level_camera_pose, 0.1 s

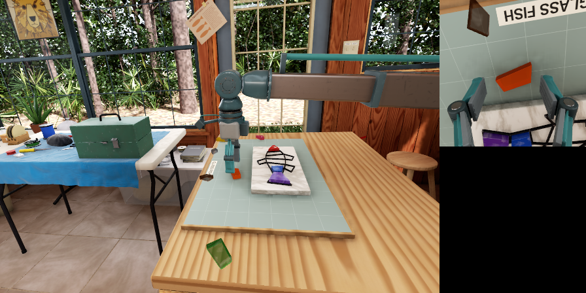R 20 295 629, 0 100 0, 26 1 96, 66. Base. Camera 346, -2 36 93, 100 6 0
R505574407500600500526501596066 B500500500

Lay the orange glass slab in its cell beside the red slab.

R505578407
